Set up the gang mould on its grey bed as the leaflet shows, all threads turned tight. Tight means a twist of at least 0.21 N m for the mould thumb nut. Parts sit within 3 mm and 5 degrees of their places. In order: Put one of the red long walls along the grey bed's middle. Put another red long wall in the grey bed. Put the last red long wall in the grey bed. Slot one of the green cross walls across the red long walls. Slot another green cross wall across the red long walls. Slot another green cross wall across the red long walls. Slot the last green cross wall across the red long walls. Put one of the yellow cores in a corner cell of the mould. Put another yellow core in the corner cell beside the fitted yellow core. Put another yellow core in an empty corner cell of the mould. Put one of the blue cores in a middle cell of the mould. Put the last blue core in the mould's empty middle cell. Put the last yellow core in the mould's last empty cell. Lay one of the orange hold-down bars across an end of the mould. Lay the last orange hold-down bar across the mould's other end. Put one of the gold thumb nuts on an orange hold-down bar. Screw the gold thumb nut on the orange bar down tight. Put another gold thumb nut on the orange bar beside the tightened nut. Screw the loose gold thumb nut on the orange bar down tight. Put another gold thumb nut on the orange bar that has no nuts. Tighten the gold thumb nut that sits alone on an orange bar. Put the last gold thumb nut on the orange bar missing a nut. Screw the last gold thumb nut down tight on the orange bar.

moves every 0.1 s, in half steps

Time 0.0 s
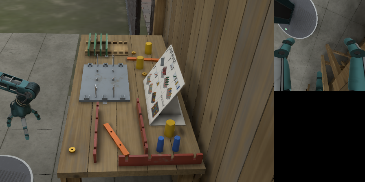C535 R368765530500600500599500489148t500416653i573542653m427542653e326680535

hold
R499496501500500497500t500506500i495497500m505497500
R496488502501498490500t500512500i490494500m510494500
R499472501502488477500t500511500i490494500m510494500
R509452502503476467500t500509500i491495500m509495500
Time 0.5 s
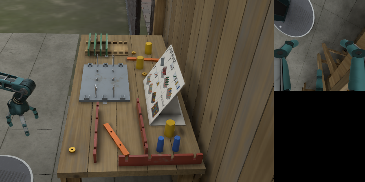C535 R369761530512599501599488495129t500427653i563536653m437536653e319682535

R523434502504460463500t500506500i491495500m509495500
R540426501505446462500t500505500i491495500m509495500
R549426496503436464500t500505500i491495500m509495500
R552430493497430470500t500507500i491495500m509495500
R550434489493428478500t500508500i491495500m509495500
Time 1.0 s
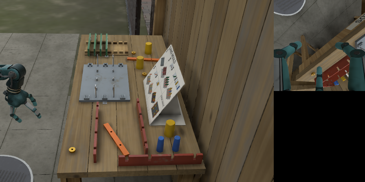C535 R381741530536591518579459546103t500437653i550529653m450529653e308683537

R546440485488428484500t500508500i490494500m510494500
R540444480484428488500t500508500i490494500m510494500
R536450473481428494500t500508500i490494500m510494500
R536452463476430500500t500508500i490494500m510494500
R535454453471430506500t500508500i495497500m505497500
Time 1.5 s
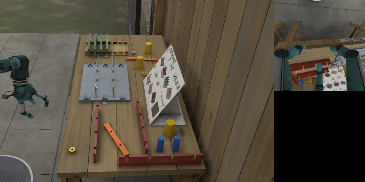C535 R391727522527593524529468590073t500449653i536521653m464521653e316682535

R533454443468432511500t500511500i495497500m505497500
R534452433467436516500t500512500
R536452430467442519500t500503499i493496498m507496498
R539456430470450518500t500510497i484491495m516491495
R537466442478466515500t500502499i498499499m502499499
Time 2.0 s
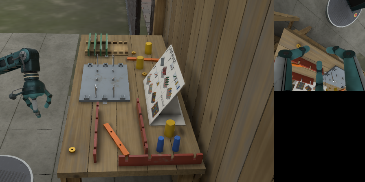C535 R401714504503600505479496598047t500462651i525514650m475514650e332678531

R534478460486482509500t500503500i504503501m496503501
R522488479492492503500
R508496494t500500501
hold
R499500501500500500500
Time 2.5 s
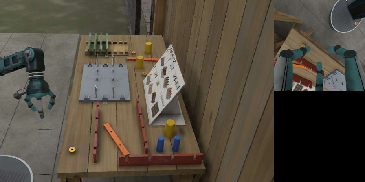C535 R404712500500600500474500597057t500463652i532518652m468518652e338676530

hold
B503500504
B509500516
B517501532
R506502503 B526501547
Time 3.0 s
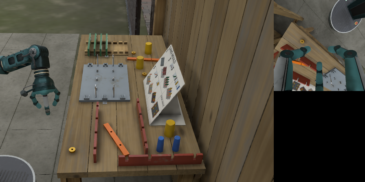C535 R411712507501600500467500595057t500463652i532518652m468518652e343676532

B533502557
B537502565
R504502504 B539502570
B539503570
R497498503500498500500 B537502567
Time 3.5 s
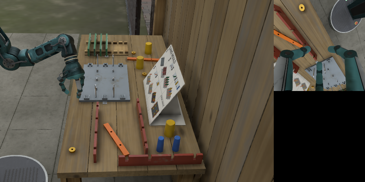C535 R436712540500600500445500583057t500463652i532518652m468518652e362676546

B533502558
R499498499 B528501547
B520501535
B511501519
R496498496 B505500505
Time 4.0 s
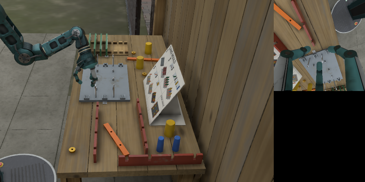C535 R447713560500600500433500575057t500463652i532518652m468518652e374676558

R494496495501502499500 B509500495
R496498496 B519500490
B531500485
B542500480
B551499475
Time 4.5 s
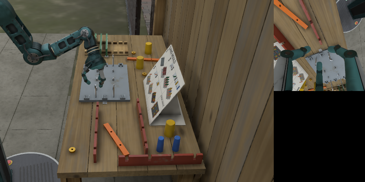C535 R461712559501600500438500578057t500463652i532518652m468518652e386676560

R508504500 B557499472
B562499471
B565498470
B567498468
B565498471
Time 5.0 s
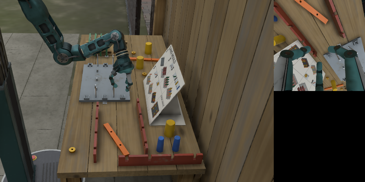C535 R495712552500600500447500585057t500463652i532518652m468518652e420676562

B562498473
B558499474
B552499477
B543499480
B533499484
